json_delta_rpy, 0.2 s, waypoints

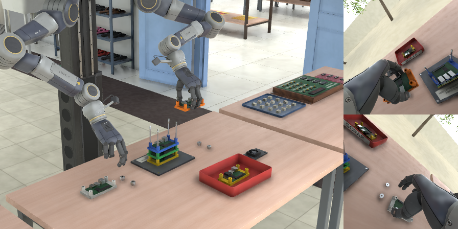R 387 -245 895, 0 0 -100, 100 0 0, 62, tips 15 8 124, 24 86 125, 6 85 125, -10 40 66, -21 39 60. L 386 130 997, 0 0 -100, -100 0 0, 50, tips 15 -13 124, 24 -78 126, 6 -78 125, -10 -43 56, -22 -41 51. Base. Camera 1613 -1261 1686, -64 68 -37, 72 69 1

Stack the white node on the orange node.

{"right": {"position": {"x": 0.1, "y": -33.2, "z": -28.1}, "rotation": {"roll": -0.1, "pitch": -0.1, "yaw": 0.0}, "thumb": {"thumb_x": 0.2, "thumb_y": 0.3, "thumb_z": 0.0}, "index": {"index_x": 0.0, "index_y": 0.2, "index_z": 0.0}, "middle": {"middle_x": -0.1, "middle_y": -0.1, "middle_z": 0.0}, "ring": {"ring_x": -0.1, "ring_y": 0.0, "ring_z": -0.3}, "little": {"little_x": 0.3, "little_y": 0.0, "little_z": 0.0}}, "left": {"position": {"x": 1.1, "y": -49.6, "z": 9.9}, "rotation": {"roll": 0.1, "pitch": -0.1, "yaw": 0.1}, "grip": 0.37, "thumb": {"thumb_x": 1.9, "thumb_y": -27.3, "thumb_z": -5.2}, "index": {"index_x": -1.5, "index_y": 14.1, "index_z": -2.1}, "middle": {"middle_x": -0.5, "middle_y": 13.3, "middle_z": -3.2}, "ring": {"ring_x": -0.1, "ring_y": -0.3, "ring_z": -0.2}, "little": {"little_x": 0.7, "little_y": 0.8, "little_z": 0.7}}, "base": {"forward": 0.1, "left": 0.0, "turn_left": 0.0}}
